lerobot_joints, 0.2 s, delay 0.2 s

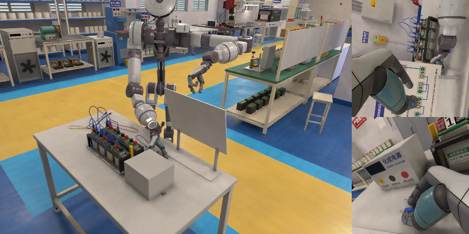R joints 39 -2 -42 51 -43 -24 139, 854 147 15, 54 68 -50, 79 -61 3, 10, tips 24 37 153, 23 79 155, 9 54 93. L joints 95 81 -95 124 71 -33 -35, 613 330 388, 62 19 -77, -30 95 -1, 8, tips 21 -38 153, 24 -78 155, 9 -54 93. Torso joints 569. Base. Camera 2100 315 920, -90 -7 -44, -9 100 3
{"right_j1.pos": 38.5, "right_j2.pos": -2.5, "right_j3.pos": -41.9, "right_j4.pos": 50.7, "right_j5.pos": -43.1, "right_j6.pos": -24.0, "right_j7.pos": 138.9, "right_grip.pos": 8, "right_thumb_x.pos": 23.7, "right_thumb_y.pos": 36.9, "right_thumb_z.pos": 153.5, "right_index_x.pos": 23.3, "right_index_y.pos": 79.4, "right_index_z.pos": 154.8, "right_middle_x.pos": 8.9, "right_middle_y.pos": 54.5, "right_middle_z.pos": 92.8, "left_j1.pos": 95.3, "left_j2.pos": 81.0, "left_j3.pos": -95.4, "left_j4.pos": 123.8, "left_j5.pos": 70.9, "left_j6.pos": -33.4, "left_j7.pos": -34.8, "left_grip.pos": 7, "left_thumb_x.pos": 20.8, "left_thumb_y.pos": -37.8, "left_thumb_z.pos": 153.0, "left_index_x.pos": 23.5, "left_index_y.pos": -78.4, "left_index_z.pos": 154.7, "left_middle_x.pos": 9.0, "left_middle_y.pos": -54.3, "left_middle_z.pos": 93.0, "t1.pos": 569.3, "forward.pos": 0.0, "left.pos": 0.0, "turn_left.pos": 0.0}

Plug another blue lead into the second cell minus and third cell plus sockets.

{"right_j1.pos": 38.7, "right_j2.pos": -2.5, "right_j3.pos": -42.1, "right_j4.pos": 50.2, "right_j5.pos": -43.4, "right_j6.pos": -23.9, "right_j7.pos": 139.4, "right_grip.pos": 8, "right_thumb_x.pos": 20.2, "right_thumb_y.pos": 37.2, "right_thumb_z.pos": 153.4, "right_index_x.pos": 23.3, "right_index_y.pos": 79.6, "right_index_z.pos": 154.8, "right_middle_x.pos": 8.8, "right_middle_y.pos": 54.4, "right_middle_z.pos": 92.8, "left_j1.pos": 95.3, "left_j2.pos": 80.9, "left_j3.pos": -95.4, "left_j4.pos": 123.7, "left_j5.pos": 71.0, "left_j6.pos": -33.4, "left_j7.pos": -34.9, "left_grip.pos": 7, "left_thumb_x.pos": 20.5, "left_thumb_y.pos": -38.4, "left_thumb_z.pos": 152.6, "left_index_x.pos": 23.5, "left_index_y.pos": -78.4, "left_index_z.pos": 154.8, "left_middle_x.pos": 9.0, "left_middle_y.pos": -54.5, "left_middle_z.pos": 92.6, "t1.pos": 569.2, "forward.pos": -0.1, "left.pos": 0.1, "turn_left.pos": 0.0}
